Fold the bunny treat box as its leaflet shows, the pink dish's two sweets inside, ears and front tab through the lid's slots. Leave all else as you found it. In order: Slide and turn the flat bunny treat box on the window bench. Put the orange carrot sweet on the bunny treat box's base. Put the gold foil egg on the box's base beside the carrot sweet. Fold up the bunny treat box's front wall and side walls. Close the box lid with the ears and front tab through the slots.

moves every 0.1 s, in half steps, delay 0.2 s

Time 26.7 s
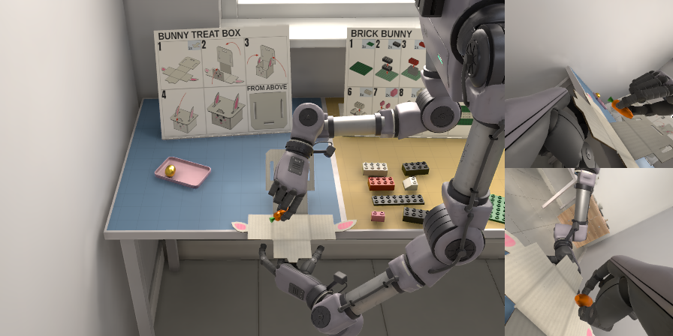C538 R517733507459590486501485401007t515532624i522561625m505545563r488542556l472540551e611688549 L522751498502500600600507498079t515523619i520469583m505388625r489467567l474468562e591690446

R498516501
hold
hold
Rm500500499r500501500l500501500
Rt501505499i500495499
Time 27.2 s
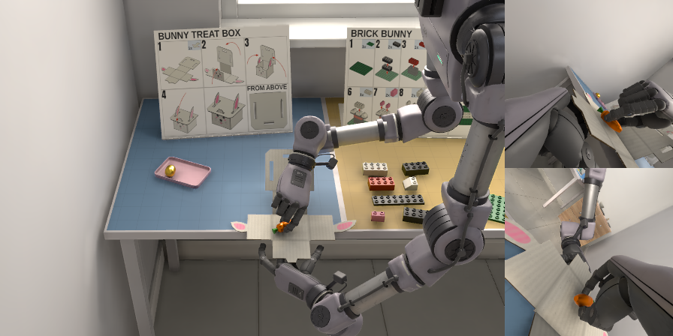C538 R518740506460590486501485401007t515532624i522561625m505545563r488542556l472540551e611688549 L522751498502500600600507498079t515523619i520469583m505388625r489467567l474468562e591690446

R500498500t500499500i500501500m500500501r500499500l500499500
Rm500500501r500499500l500499500
R500494500t500499500
R500476500t500499500i500500499
R498456501500502500500t500499500i500501500
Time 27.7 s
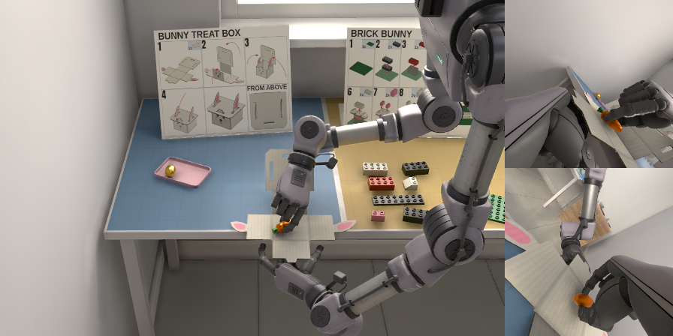C538 R518739506460591486501485401009t514530624i522563625m505545563r488542556l472539551e611688549 L522751498502500600600507498079t515523619i520469583m505388625r489467567l474468562e591690446

R486448507498508496500t500494500i500505500m500500501r500500501l500500501
R471452513496516493500t501491500i501509500m500499505r500499505l500499504
R455468522494524489500t500488500i501511500m500500506r500498506
R446486526493530488500i501509500m500500506r500498506l500499505
R442492531493534486500t500495500m500500506r500500505l500499505
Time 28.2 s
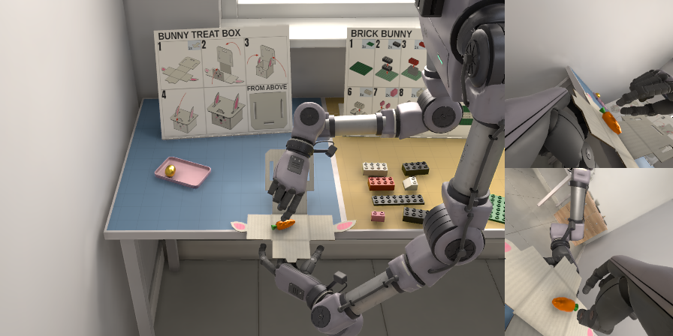C538 R515729508461591488494484401016t515525624i522568625m505544565r488541557l473539552e610688549 L522751498502500600600507498079t515523619i520469583m505388625r489467567l474468562e591690446

R442494531493534486500r500500504
R439494530493534488500
R441494529493534488500l500500501
R441494534491534487500m500500501r500500501
R441496538492532489500
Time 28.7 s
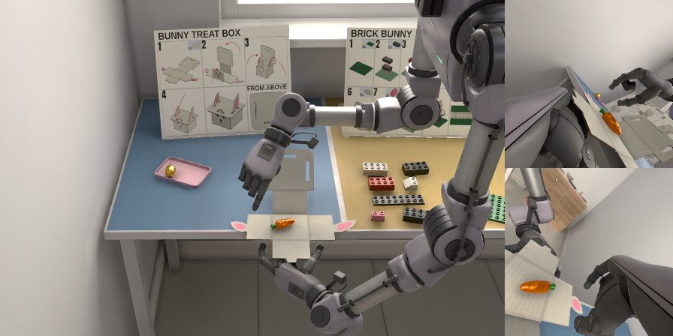C538 R499727516471595492460481410029t515516624i523577625m505544573r489540565l473537559e596690557 L522751498502500600600507498079t515523619i520469583m505388625r489467567l474468562e591690446

R439496543493532488500
R439498548493534488500
R437498551493534486500
R437500556493534486500
R435500557493532488500
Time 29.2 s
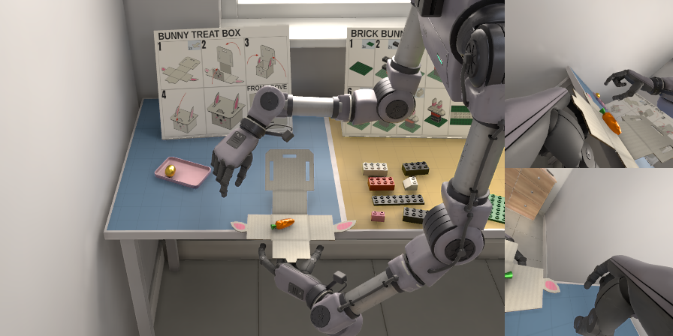C538 R484726526480598493435481426029t515516624i523577625m505544574r489540566l473538559e585689564 L521751498502500600600507498079t515523619i520469583m505388625r489467567l474468562e591690446

R437500556493532488500
R439498555493534488500
R437500556493534486500
R437500556493534486500
R437498556493534488500
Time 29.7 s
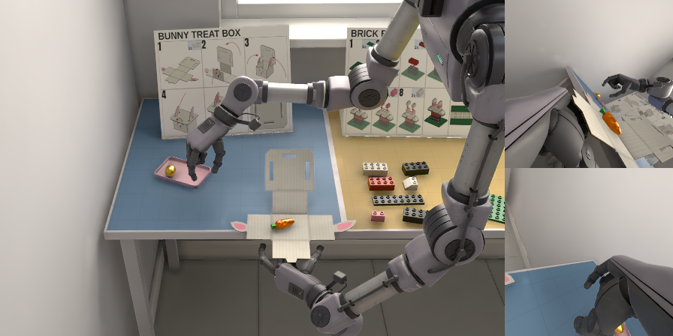C538 R467726541490599490414487451029t515516624i523577625m505544574r489540566l473538559e570685573 L522751498502500600600507498079t515523619i520469583m505388625r489467567l474468562e591690446

R437498556493534488500
R440500554493532488500
R447500546494526489500
R459500538498522492500
R477500521500512496500
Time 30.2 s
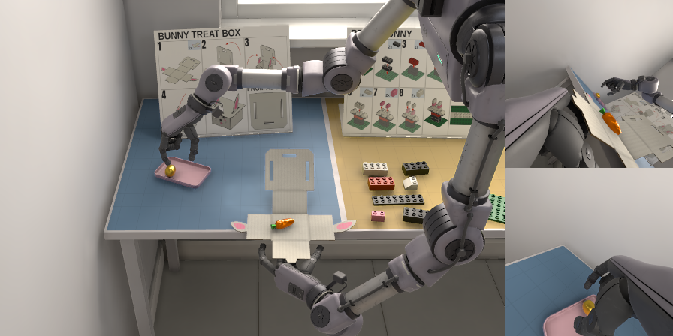C538 R451726555500599484402497480029t515516624i523577625m505544574r489540566l473538559e554677579 L522751498502500600600507498079t515523619i520469583m505388625r489467567l474468562e591690446

hold
R502502499500500500500
hold
R500504500500502500500t500501500i500499500
R500522500500506500500t501504500i500496500
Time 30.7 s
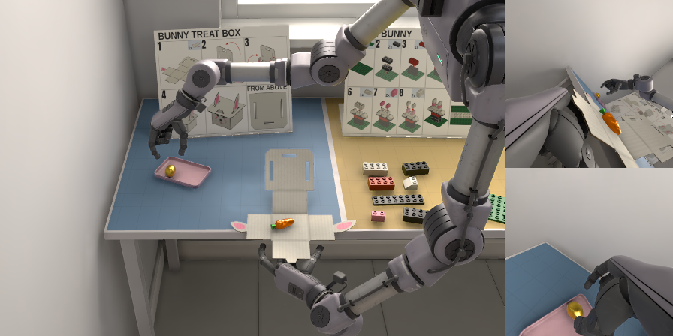C538 R445726560502599483401501490029t515516624i523577625m505544574r489540566l473538559e548672580 L522751498502500600600507498079t515523619i520469583m505388625r489467567l474468562e591690446

R502542499500510500500t500501500i500499500
R502548499500510500500
R503542501
R508526503
R514510501500502500500
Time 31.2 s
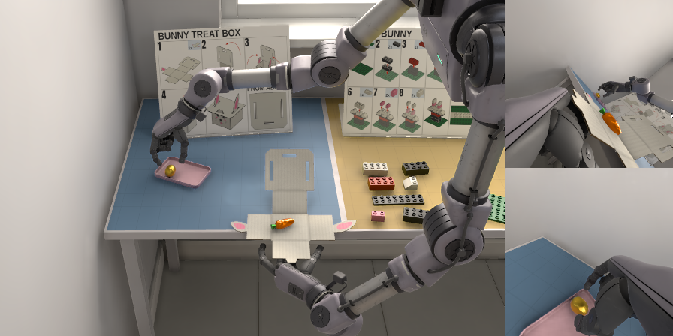C538 R445733560502598483400501496027t515518624i523575625m505544574r489540566l473538559e548673578 L522751498502500600600507498079t515523619i520469583m505388625r489467567l474468562e591690446

R517506502
R513508502
R508514503
R503514501
R500510500
